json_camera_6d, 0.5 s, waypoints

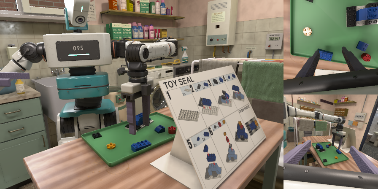R -438 -54 675, 99 0 13, 13 24 -96, 128. L -7 115 695, 3 97 26, 57 -23 79, 73. Base. Camera 358, -4 -97 -25
{"right": {"position": [-0.438, -0.054, 0.675], "rotation": [0.032, -0.970, -0.242, 0.126, 0.244, -0.961], "gripper": 0.128}, "left": {"position": [-0.007, 0.115, 0.695], "rotation": [-0.821, -0.122, 0.557, 0.569, -0.228, 0.790], "gripper": 0.073}, "base": [0.000, 0.000, 0.000]}

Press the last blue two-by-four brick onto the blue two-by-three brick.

{"right": {"position": [-0.439, -0.055, 0.675], "rotation": [0.031, -0.970, -0.240, 0.126, 0.242, -0.962], "gripper": 0.128}, "left": {"position": [-0.003, 0.149, 0.662], "rotation": [-0.521, -0.193, 0.832, 0.853, -0.162, 0.497], "gripper": 0.073}, "base": [0.000, 0.000, 0.000]}
